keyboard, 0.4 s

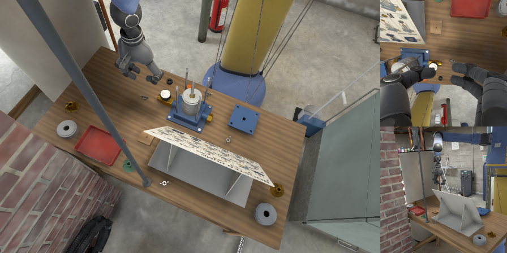R -133 650 484, 1 100 0, -92 1 39, 31, tips 0 -28 159, 15 25 160, -15 26 160. Base. Camera 900, 5 91 42, 100 -6 0

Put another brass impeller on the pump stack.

> a98 f52 w2
